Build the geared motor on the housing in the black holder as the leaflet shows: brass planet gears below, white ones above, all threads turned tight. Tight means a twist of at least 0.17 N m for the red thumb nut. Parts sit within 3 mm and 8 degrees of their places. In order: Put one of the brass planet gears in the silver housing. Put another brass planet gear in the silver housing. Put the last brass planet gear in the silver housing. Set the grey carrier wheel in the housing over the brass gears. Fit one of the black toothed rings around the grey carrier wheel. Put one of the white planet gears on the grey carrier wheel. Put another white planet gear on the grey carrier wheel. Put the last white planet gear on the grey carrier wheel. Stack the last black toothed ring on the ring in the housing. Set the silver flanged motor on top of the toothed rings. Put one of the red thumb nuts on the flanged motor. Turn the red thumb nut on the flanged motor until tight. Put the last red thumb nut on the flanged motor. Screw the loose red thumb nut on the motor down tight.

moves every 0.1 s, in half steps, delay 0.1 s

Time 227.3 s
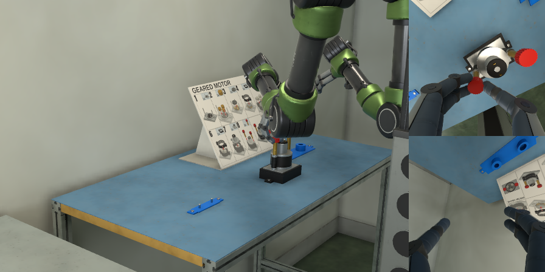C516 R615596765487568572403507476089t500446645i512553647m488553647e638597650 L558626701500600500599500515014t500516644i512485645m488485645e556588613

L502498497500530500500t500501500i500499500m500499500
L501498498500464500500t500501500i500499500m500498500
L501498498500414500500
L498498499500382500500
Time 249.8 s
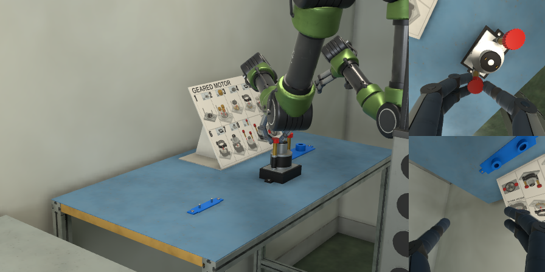C516 R615595764487568572403507476089t500446645i512553647m488553647e638597650 L558626701500600500599500487014t500516643i512485645m488485645e555585619

L501498498500488500500t500501500i500501500m500501500
L501498498500462500500t500501500i500499500m500499500
L501498498500434500500t500501500
L501498498500414500500
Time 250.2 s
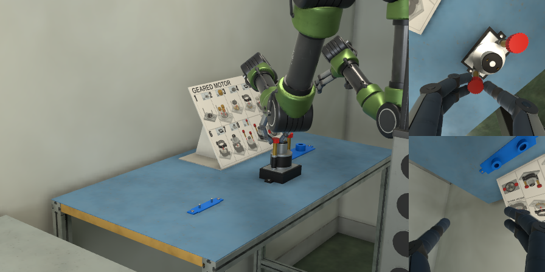C516 R615596764487568572403507476089t500446645i512553647m488553647e638597650 L558626701500600500600500500018t500518644i512483646m488483646e555585618

L499498497500408500500
L499498497500406500500
L501500498502412501500t500503501i500499500m500499500
L501500498502442501500t500495499i500505499m500506499
